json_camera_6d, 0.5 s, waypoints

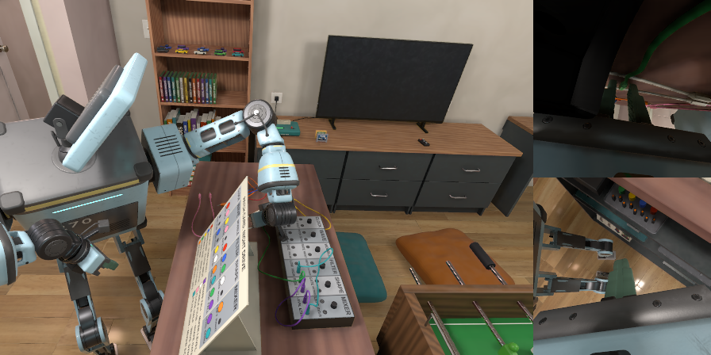R -423 239 895, 27 50 83, 77 40 -49, 0. L -32 146 1162, -37 18 91, -89 21 -40, 18. Base. Camera 781, 7 -83 -55
{"right": {"position": [-0.423, 0.239, 0.895], "rotation": [0.571, -0.773, 0.276, 0.774, 0.397, -0.493], "gripper": 0.000}, "left": {"position": [-0.032, 0.146, 1.162], "rotation": [0.263, 0.962, -0.079, -0.890, 0.210, -0.404], "gripper": 0.018}, "base": [0.000, 0.000, 0.000]}

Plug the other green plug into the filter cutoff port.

{"right": {"position": [-0.423, 0.239, 0.894], "rotation": [0.571, -0.773, 0.276, 0.775, 0.396, -0.493], "gripper": 0.000}, "left": {"position": [-0.032, 0.146, 1.162], "rotation": [0.266, 0.960, -0.089, -0.890, 0.209, -0.405], "gripper": 0.000}, "base": [0.000, 0.000, 0.000]}
